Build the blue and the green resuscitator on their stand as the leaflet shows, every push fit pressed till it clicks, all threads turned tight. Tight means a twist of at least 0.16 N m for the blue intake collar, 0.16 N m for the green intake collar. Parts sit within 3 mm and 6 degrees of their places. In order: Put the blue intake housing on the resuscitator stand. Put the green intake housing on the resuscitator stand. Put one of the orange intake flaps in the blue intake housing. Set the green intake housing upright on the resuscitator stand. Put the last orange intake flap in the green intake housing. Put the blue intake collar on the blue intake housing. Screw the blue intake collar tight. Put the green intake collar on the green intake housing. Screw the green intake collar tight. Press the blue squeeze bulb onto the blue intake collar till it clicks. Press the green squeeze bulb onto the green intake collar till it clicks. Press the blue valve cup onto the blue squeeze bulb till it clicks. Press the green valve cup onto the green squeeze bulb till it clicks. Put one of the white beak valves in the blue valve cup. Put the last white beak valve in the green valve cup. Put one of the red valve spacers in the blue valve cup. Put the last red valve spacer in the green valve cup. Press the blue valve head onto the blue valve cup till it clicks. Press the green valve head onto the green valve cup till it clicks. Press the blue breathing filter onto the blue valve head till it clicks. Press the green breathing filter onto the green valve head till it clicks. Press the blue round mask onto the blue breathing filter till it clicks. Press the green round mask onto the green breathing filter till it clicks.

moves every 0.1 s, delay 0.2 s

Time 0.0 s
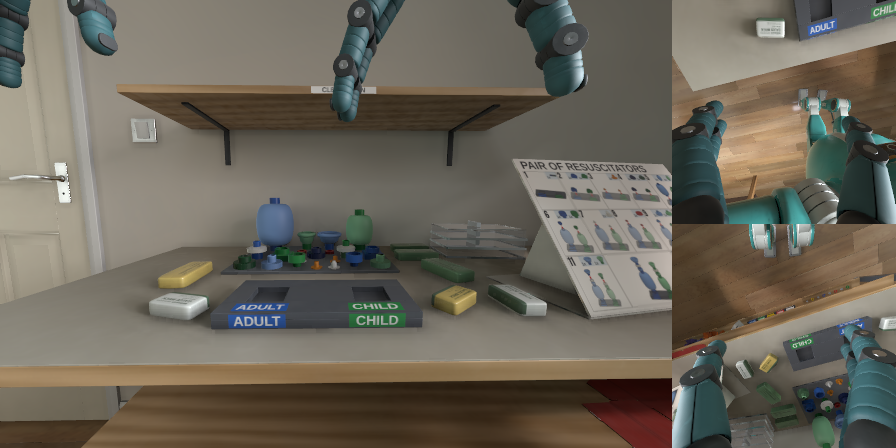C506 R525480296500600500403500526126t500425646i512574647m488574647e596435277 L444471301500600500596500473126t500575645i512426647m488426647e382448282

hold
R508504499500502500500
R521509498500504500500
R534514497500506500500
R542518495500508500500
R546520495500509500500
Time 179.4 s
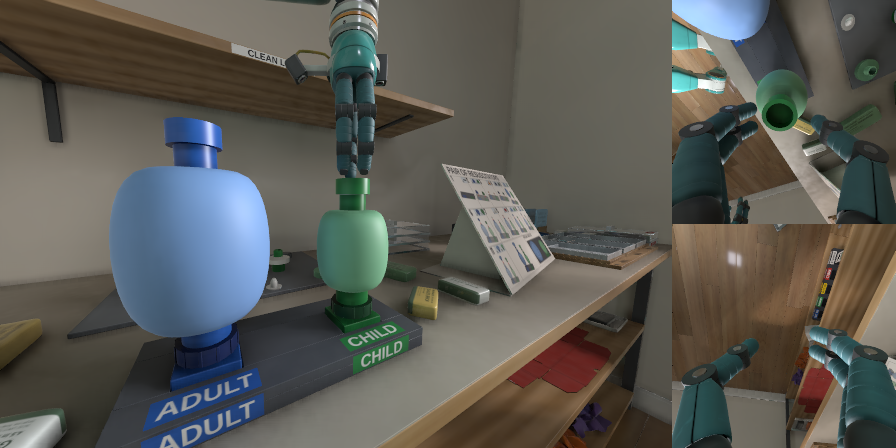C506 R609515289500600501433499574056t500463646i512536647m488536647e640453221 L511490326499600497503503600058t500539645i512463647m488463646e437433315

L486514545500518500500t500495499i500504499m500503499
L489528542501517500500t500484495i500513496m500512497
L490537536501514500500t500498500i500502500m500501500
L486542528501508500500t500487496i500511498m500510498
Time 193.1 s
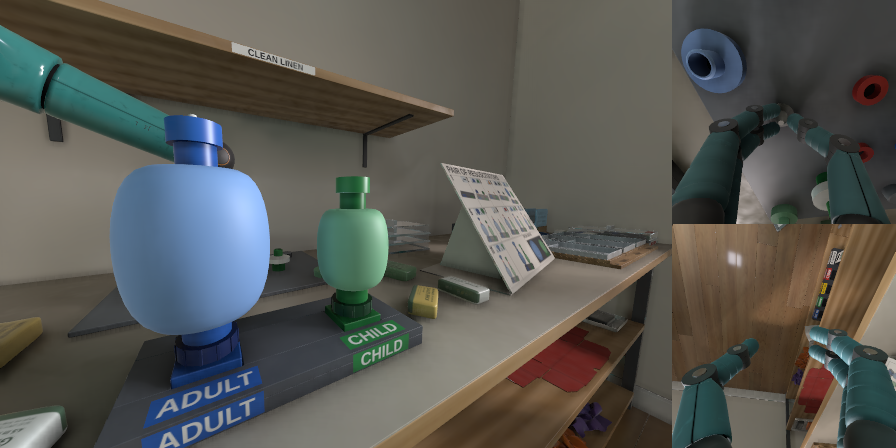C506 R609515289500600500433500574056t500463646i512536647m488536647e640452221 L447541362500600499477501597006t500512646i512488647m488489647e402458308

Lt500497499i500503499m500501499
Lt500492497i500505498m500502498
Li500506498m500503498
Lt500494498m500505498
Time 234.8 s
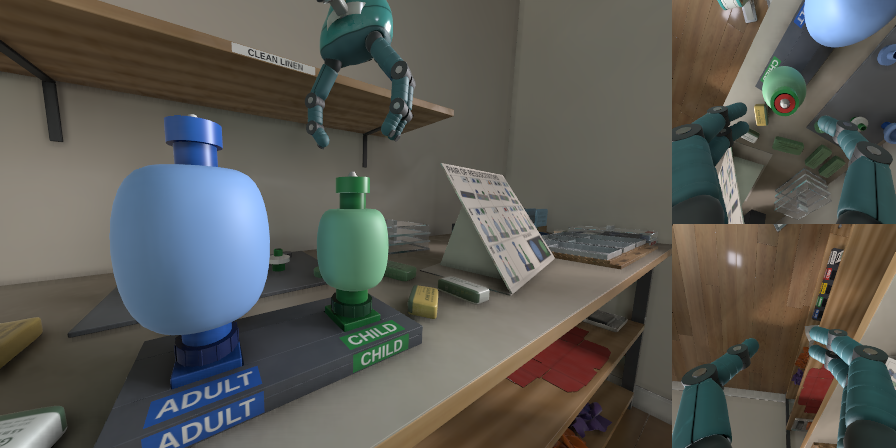C506 R609515289500600500433500574056t500463646i512536647m488536647e640452221 L511481324500600501414500551092t500554646i512445647m488445647e437431314

hold
hold
L488496491500503500500t500496500i500505500m500505500
L474491482500506500500t500488500i500512500m500512500
L464488475500509500500t500488500i500512500m500512500
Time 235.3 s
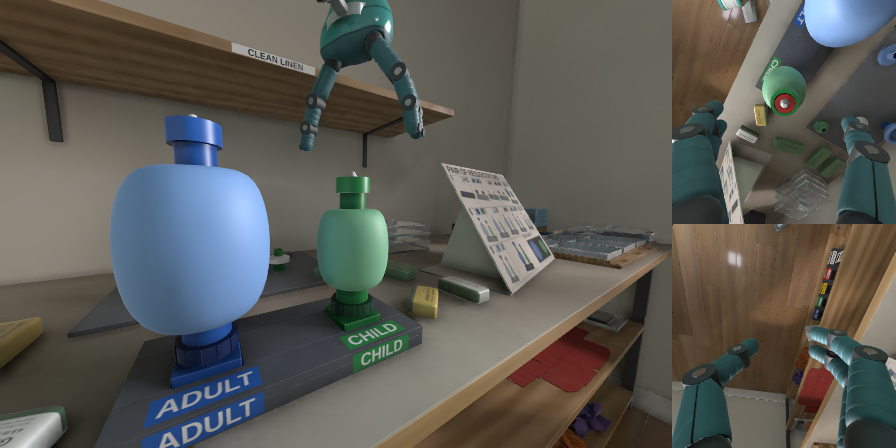C506 R609515289500600500433500574056t500463646i512536647m488536647e640452221 L511481324500600501414500551126t500575646i512426646m488426647e437431314

L459488472500511500500t500490500i500511500m500511500e460496484
L457490471499513500500t500493500i500511500m500511500e457498481
L455493473499515500500t500495500i500512500m500511500
L453501480499522501500t500495500i500511500m500511500
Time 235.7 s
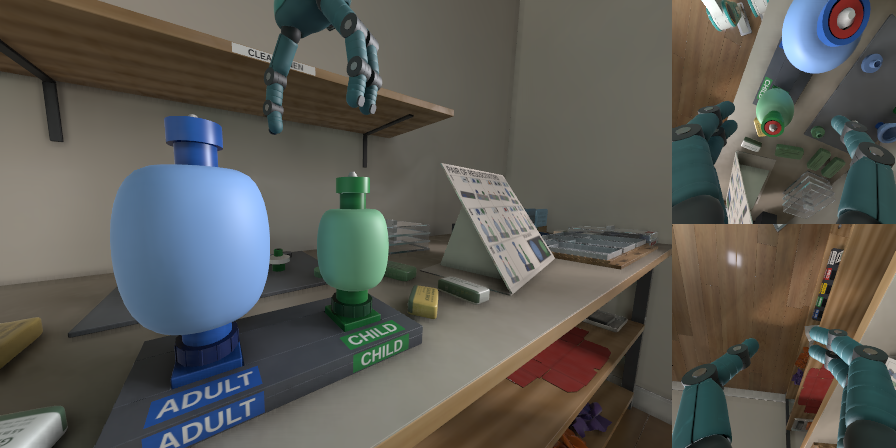C506 R609515289500600500433499574056t500463646i512536647m488536647e640452221 L497477314501600502421500562105t500562646i512440647m488440647e423430309

L451507489499529501500t500494499i500512500m500511500
L449509497499532501500t500492499i500512500m500511500
L448508503500531501500t500492500i500512500m500512500
L452514511500525501500t500491500i500512500m500512500
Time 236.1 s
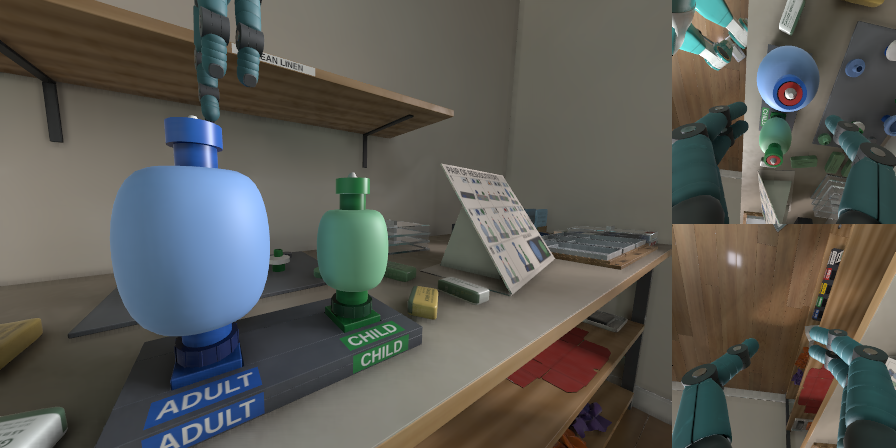C506 R609515289500600500433499574056t500463646i512536647m488536647e640453221 L476477305501600501446500584085t500555646i512453647m488453647e403435300

L458523518500519501500t500491500i500512500m500512500
L465531525500513501500t500491500i500505500m500505500
L472535529500507501500t500490500i500505500m500505500
L478537531t500488500i500503500m500504500
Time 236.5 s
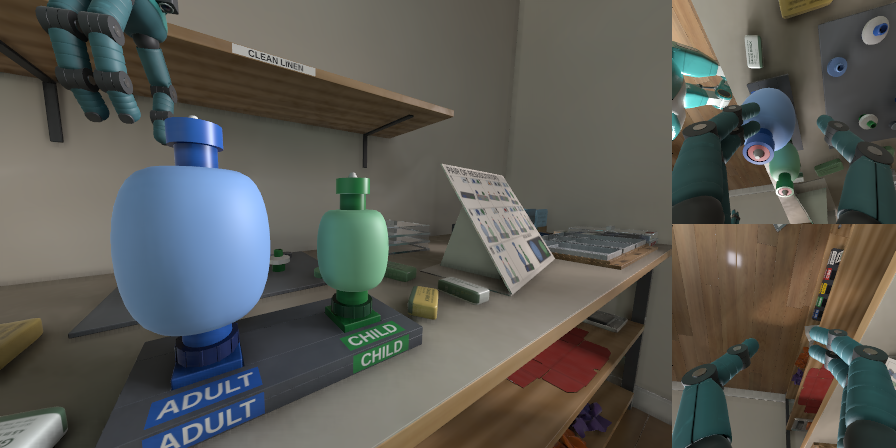C506 R609515289500600501433499574056t500463646i512536647m488536647e640453221 L455483310501600500481500598060t500545646i512468647m488467647e386444287

L482539532t500495500i500501500m500501500
L485541532501498501500t500491498i500509498m500510498
L488541532501496501500t500496500i500501500m500502500
L490541532501496500500t500491498i500507498m500507498
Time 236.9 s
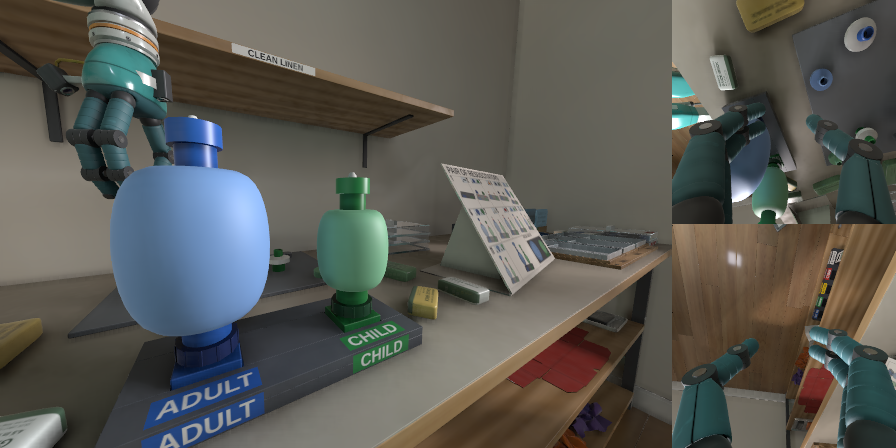C506 R609515289500600501433499574056t500463646i512536647m488536647e640453221 L444500323500600499488501599044t500533646i512472647m488471647e382449283

L492540532501495500500t500499501i500497501m500497501e507506514
L494534527500495500500e509504515
L496525521501496500500t500502501i500496501m500496501
L498514511
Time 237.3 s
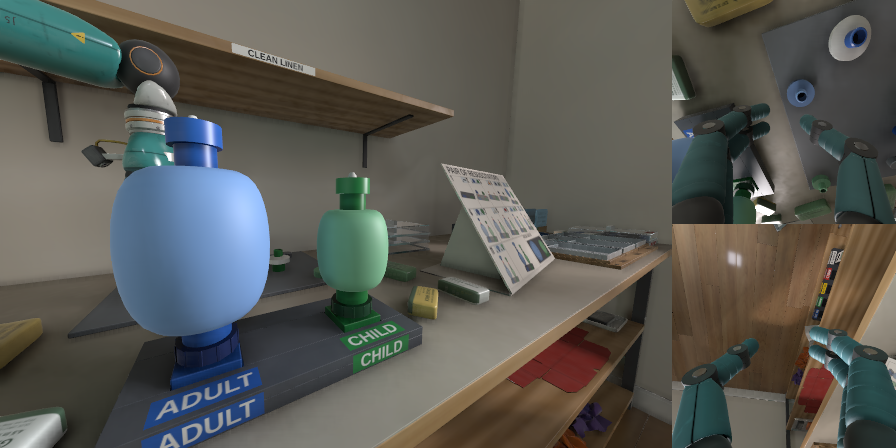C506 R609515289500600501433500574056t500463646i512536647m488536647e640452221 L440518337500600499481501598032t500526645i512477646m488477646e384452288

L500504503501499500500
L500500500
hold
hold
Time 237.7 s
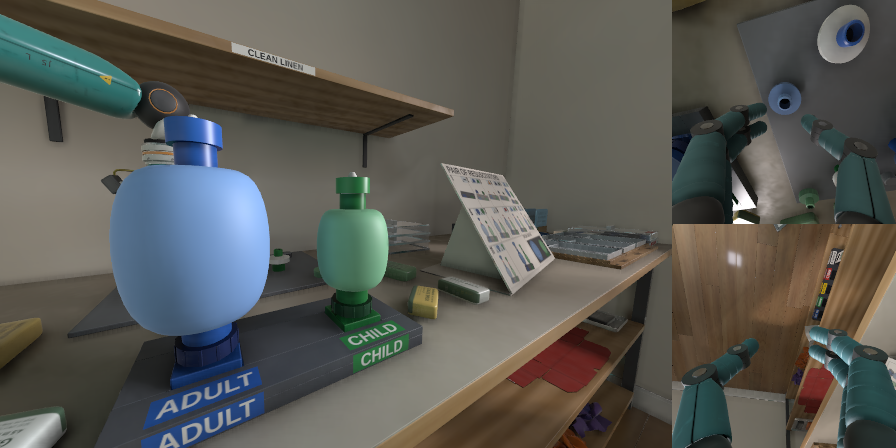C506 R609515289500600500433500574056t500463646i512536647m488536647e640452221 L439525343500600500477500597038t500528646i512473647m488473647e386453291

L499510501t500495500i500505500m500506500
L498520502499500500500
L498523502t500495500i500505500
L499520501t500496499i500503499m500503499
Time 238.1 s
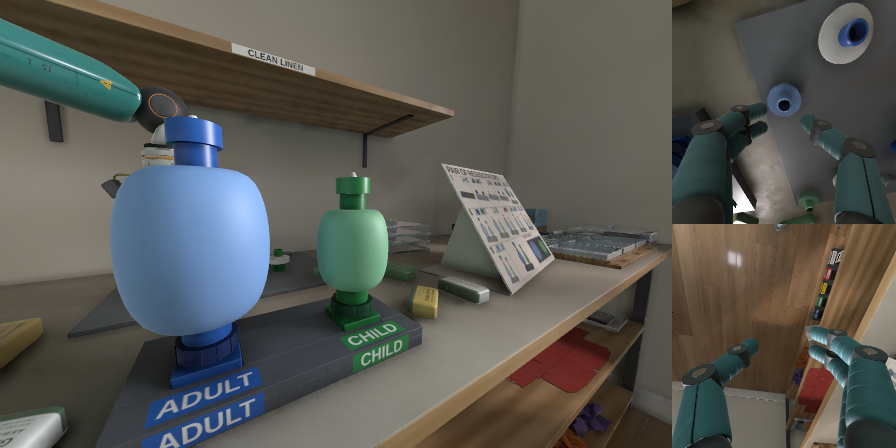C506 R609515289500600501433499574056t500463646i512536647m488536647e640452221 L438528343500600500477500597033t500526646i512475647m488475647e386453291

L500516500t500484494i500512496m500512496
L500511500t500495500i500505500m500505500
L500506500m500503501
L500503500t500501501i500500501m500500501
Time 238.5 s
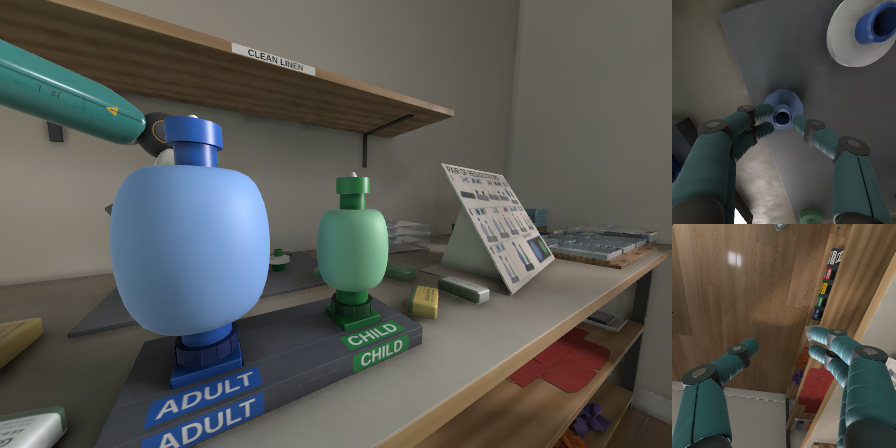C506 R609515289500600500433500574056t500463646i512536647m488536647e640452221 L438536344500600499477501597014t500515643i512483645m488484645e387456293

Lt500497499i500502499m500501499
Lt500494498i500505498m500505498
Lt500494498
Lt500494498i500505499m500506499
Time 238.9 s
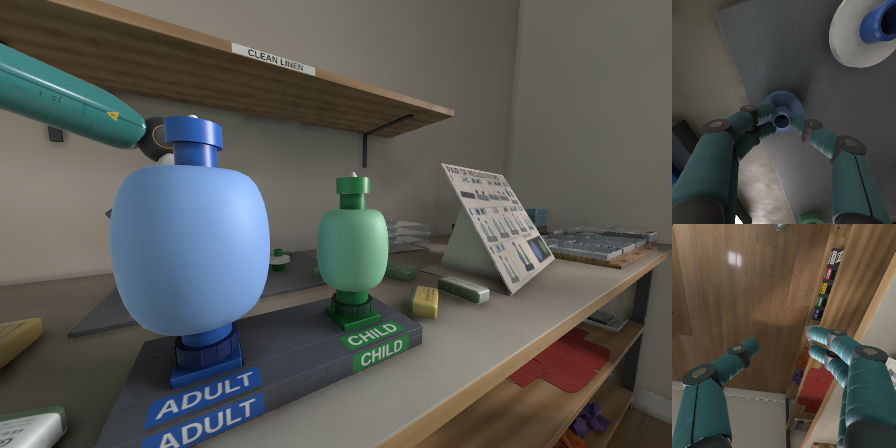C506 R609515289500600500433500574056t500463646i512536647m488536647e640452221 L438537344500600499477501597015t500516644i512483646m488484646e387456294

Lt500493498i500506499
Li500507498m500506498
L500499500t500491497i500507498m500507498
L500492499t500490496i500508497m500508497
L500483498t500489496i500509497m500509497
L502471491t500488496i500510497
L504461481500501500500
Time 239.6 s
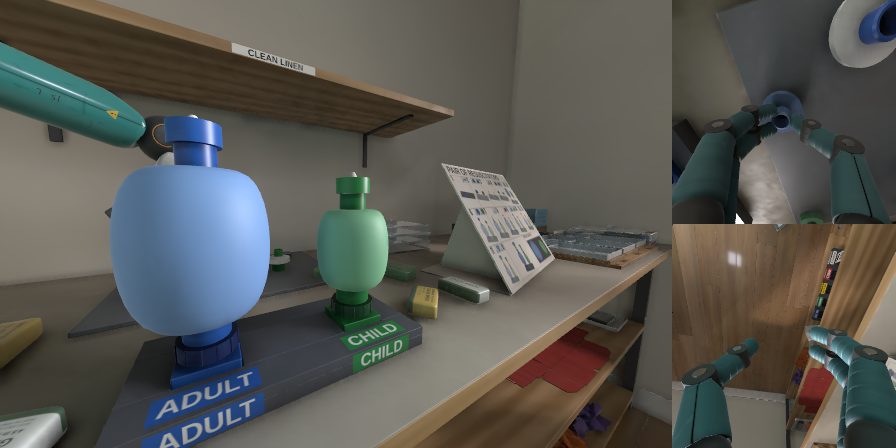C506 R609515289500600500433500574056t500463646i512536647m488536647e640452221 L438536343500600499477501597012t500515644i512484646m488485646e387456293

L507456474t500487494i500511496m500511496
L509456470499499500500t500486494i500513496m500512496
L512456471498496500500t500485493i500513495m500513495
L516455475498492499500
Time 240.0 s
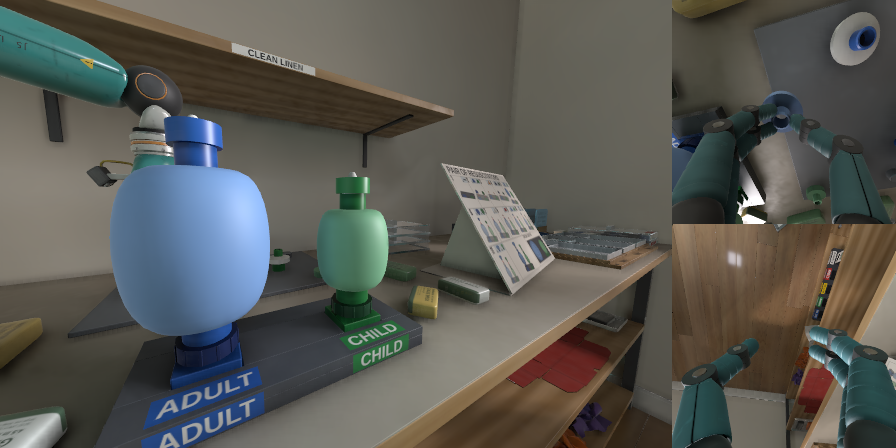C506 R609515289500600500433500574056t500463646i512536647m488536647e640452221 L440520336500600500478500598012t500514645i512485646m488486646e384452287

L520454480499487499500t500483492i500514494m500514494
L522453483499483500500e510488509
L525453486499480500500t500482491i500516494m500515494
L527453488499478499500
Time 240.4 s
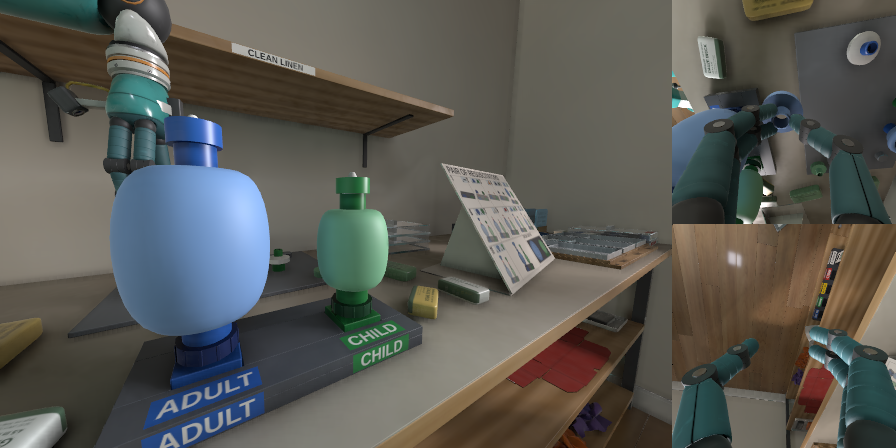C506 R609515289500600500433500574056t500463646i512536647m488536647e640452221 L446500325501600499466501594011t500514645i512485646m488486646e383449285

L529455488498477499500t500480490i500517493m500516493
L530458487498476499500
L534467483499476499500t500479490i500518493m500517493
L536479480499478499500e524481513
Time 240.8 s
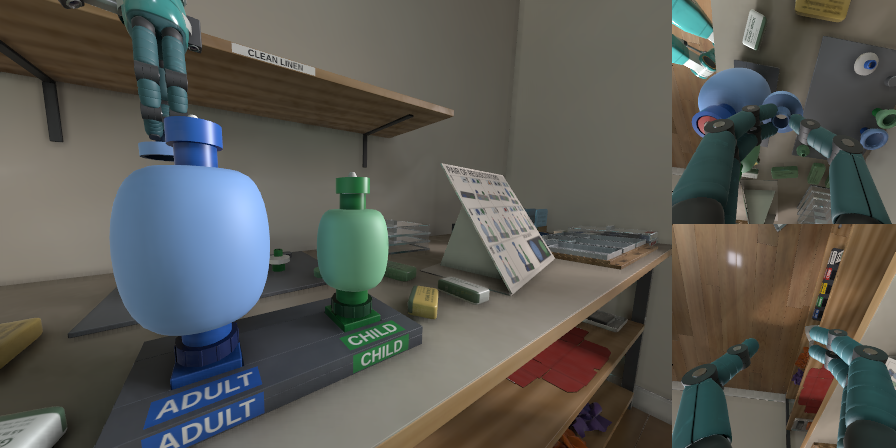C506 R609515289500600500433500574056t500463646i512536647m488536647e640452221 L458479319502600498438503578011t500514644i512485646m488486646e391442292

L531495481499483499500t500478488i500519491m500518492e520485509
L524506484499489499500
L513508491t500477488i500520491m500520492
L505504497500499500500t500476487i500521491m500520491
